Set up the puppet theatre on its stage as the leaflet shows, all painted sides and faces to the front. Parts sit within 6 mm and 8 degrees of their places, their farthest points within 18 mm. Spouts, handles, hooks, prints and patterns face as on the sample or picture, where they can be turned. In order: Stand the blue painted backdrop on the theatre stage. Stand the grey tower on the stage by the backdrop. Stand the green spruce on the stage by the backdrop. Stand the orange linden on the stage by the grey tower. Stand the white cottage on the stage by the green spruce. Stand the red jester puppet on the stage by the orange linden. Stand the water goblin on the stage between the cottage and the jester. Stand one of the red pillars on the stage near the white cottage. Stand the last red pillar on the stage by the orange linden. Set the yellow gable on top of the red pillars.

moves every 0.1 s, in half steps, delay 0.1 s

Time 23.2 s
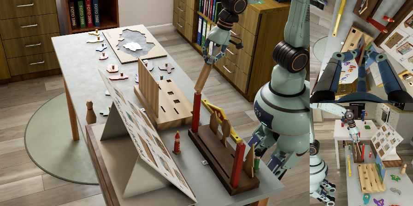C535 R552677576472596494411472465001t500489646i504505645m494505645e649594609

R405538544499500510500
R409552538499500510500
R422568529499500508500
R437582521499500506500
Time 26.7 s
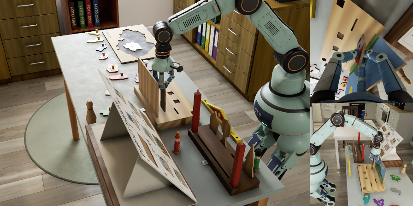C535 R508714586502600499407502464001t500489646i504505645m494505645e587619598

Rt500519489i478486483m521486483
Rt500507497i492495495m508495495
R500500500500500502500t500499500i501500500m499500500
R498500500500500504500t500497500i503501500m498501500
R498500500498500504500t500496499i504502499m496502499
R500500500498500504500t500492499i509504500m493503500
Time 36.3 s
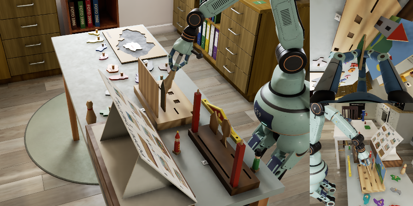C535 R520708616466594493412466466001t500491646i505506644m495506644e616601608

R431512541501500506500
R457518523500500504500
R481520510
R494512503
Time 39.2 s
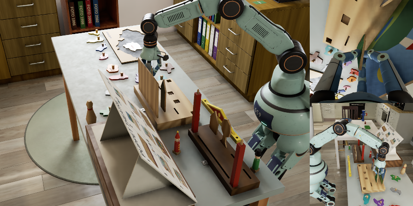C535 R496720621503600500406503467001t500491646i505506644m495506644e577630612

hold
Rt500514492i487490490m514490490
R500500500500500502500t500499500i499500500m501500500
R498500500500500504500t500498500i502501500m498501500
R498500500498500504500t500497500i503502500m497502500
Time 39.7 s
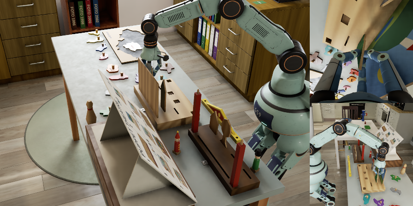C535 R495720621502600500406502466004t500488647i506507645m494507645e577629612

R498500500498500504500t500493499i506503500m493503500
R496500500t500492499i507502501m493502501
R498500500500500502500t500494500i506501502m493501501
Rt500498500i505500501m495500501
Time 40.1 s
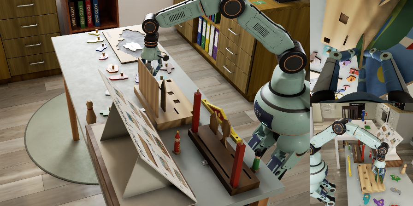C535 R495720621500600499406499467016t500482646i511509645m489509645e578629612

R500498500i503500501
hold
Rt500501500
hold
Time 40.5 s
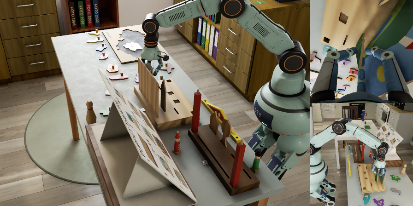C535 R495719621499600499406499467022t500480646i516509646m484509646e578629612

hold
R500480500
R500454500
R502426498
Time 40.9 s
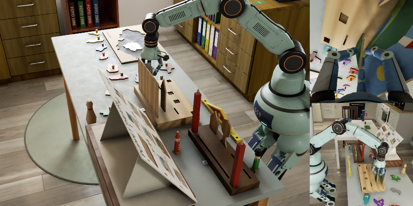C535 R495718621499600499406499467022t500481646i516509646m484509646e578628612

R509412495t500496500i504502500m496502500
R535424478
R565448457
R583472443
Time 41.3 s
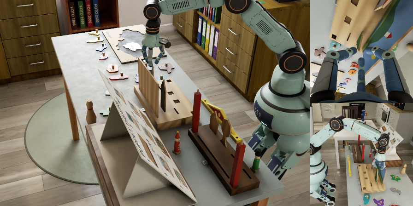C535 R500700617499600499406499466028t500478646i519511646m481511646e588618610

R588488437
R586496433
R584500431
R583504429
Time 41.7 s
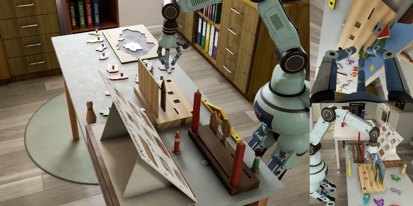C535 R518697603498600499406498467030t500477646i520511646m480511646e605606604

R581506427
R575508424500500498500
R571510422
R570510417
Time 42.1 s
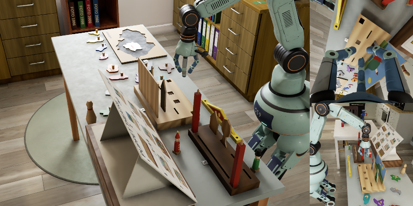C535 R534698589499600500406499467030t500477646i520511646m480511646e614602601

R568510415
R562512412
R560512410498498498500
R555512410
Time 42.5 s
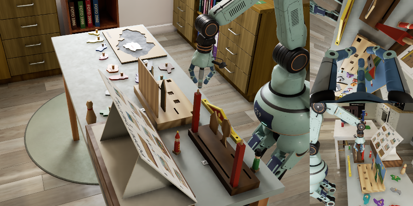C535 R551701568499600500406499466030t500477646i520511646m480511646e623599598

R551514405
R545514400
R541514400
R535512405500500498500
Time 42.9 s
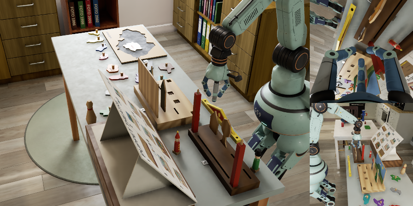C535 R560704550499600500406500466030t500477646i520511646m480511646e623599594

R528512415
R518512434
R511510453
R507506475
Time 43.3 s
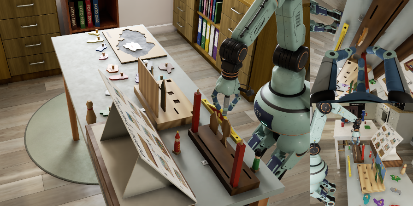C535 R567707530500600501406501466030t500477646i520511646m480511646e620603585

R501504490
R498502498
hold
hold
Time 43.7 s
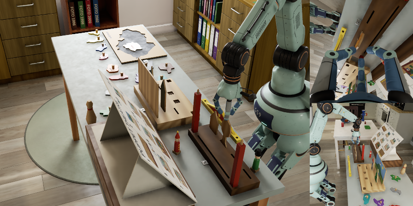C535 R568707528500600501406501466030t500477646i520511646m480511646e619603584

R506512503
R509528505
R508540503
R504546500t500504500i496498500m504498500
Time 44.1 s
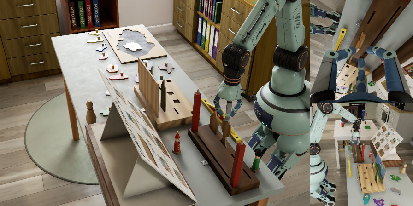C535 R569710528500600501406500466030t500477646i520511646m480511646e619603584

R500546500
R500544500t500504500
R502534500t500504500i496498500m504498500
R504524502t500504500i496498500m504498500
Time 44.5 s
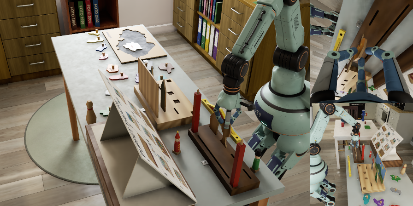C535 R569721528500600501406501466022t500481646i516510646m484509646e615606580

R504512502t500504500i496498500m504498500
Rt500504500i496498500m504498500
Rt500504500i496498500m504498500
Rt500504500i496497500m504498500
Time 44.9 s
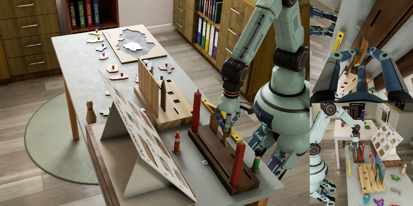C535 R570724529500600501406501466012t500486646i512507647m488507646e615606580

Rt500499500i496497500m504497500
Rt500499500i495497500m504497500
Ri500499500m505496500
Rm505496499
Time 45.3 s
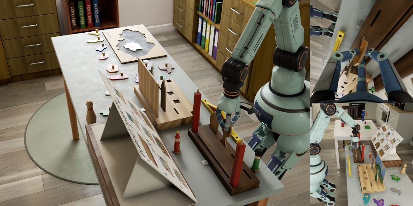C535 R570723529500600501406500466007t500485647i508505647m492505647e615606580

Rt500507497i492495495m507495495
Rt500516491i480488486m518489485
R500496500t500525485i470483475m527483475
R500478500t500526483i470482473m528483473
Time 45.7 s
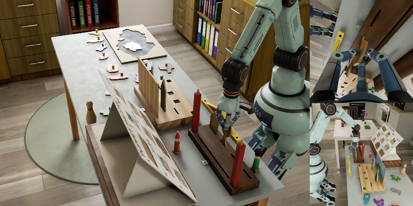C535 R570724529500600501406500466002t500487646i506504646m495504646e615606580

R502454502t500525484i471483474m528483474
R511432513500500502500
R518420532500500504500
R531434560499500506500
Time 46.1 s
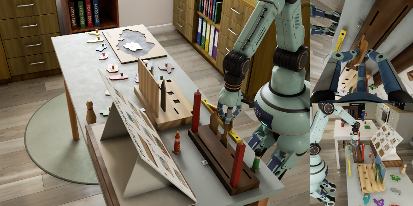C535 R571712531499600500406499466000t500488646i505504645m495504645e622601588

R539458585499500510500
R535480603498500514500
R520494607498500514500
R496504606498500516500
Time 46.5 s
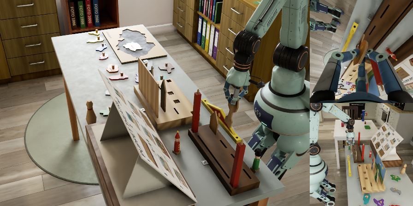C535 R577704547492600498406492466000t500488646i505504645m495504645e635596601

R472512602500500516500
R448516589500500516500
R427518578500500516500
R412518565500500516500
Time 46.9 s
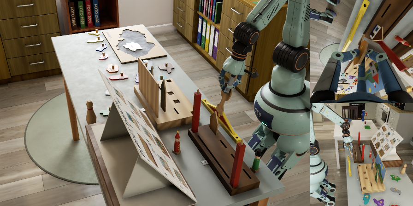C535 R570706571479598496408479466000t500488646i505504645m495504645e645594608

R404516551498500514500
R397514541499498512500
R393514534501500512500
R403514525501500512500
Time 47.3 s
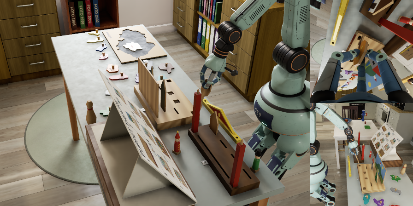C535 R552709581471595495411471466000t500488646i505504645m495504645e636595604

R418514517499500510500
R447518510
R473522503
R490516501
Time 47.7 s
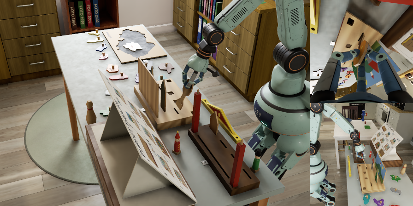C535 R535713585465594494413466466000t500488646i505504645m495504645e622599602

R498506500
R500500500500500502500
hold
hold
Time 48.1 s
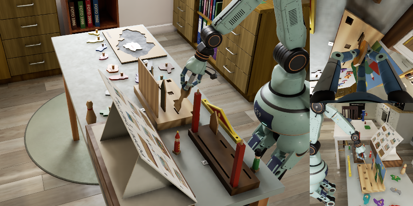C535 R534715585465593494413465466000t500488646i505504645m495504645e621599601

hold
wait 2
R500506500
R498510500
R498512502500498500500
